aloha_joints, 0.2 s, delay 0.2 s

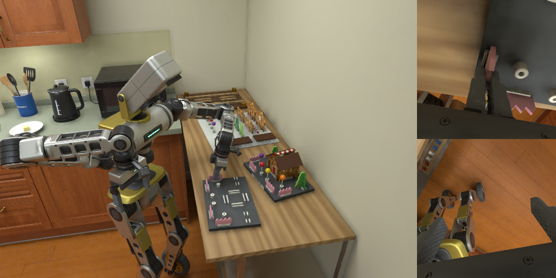R joints 8 121 17 122 -50 93 -144, 288 -319 302, 0 0 -100, 0 -100 0, 110. L joints 60 56 -72 125 -93 90 102, 303 174 48, -20 -14 -97, 58 -82 0, 5. Torso joints 470. Base. Camera 851 -803 914, -44 74 -51, 87 49 -3
[1.054, 0.981, -1.257, 2.189, -1.626, 1.579, 1.778, 0.05, 0.148, 2.115, 0.290, 2.136, -0.878, 1.621, -2.518, 1.00, 0.470, 0.000, 0.000, 0.000]

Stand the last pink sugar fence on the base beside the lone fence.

[1.049, 0.981, -1.261, 2.188, -1.632, 1.575, 1.776, 0.00, 0.148, 2.115, 0.290, 2.136, -0.878, 1.621, -2.518, 1.00, 0.470, 0.000, 0.000, 0.000]
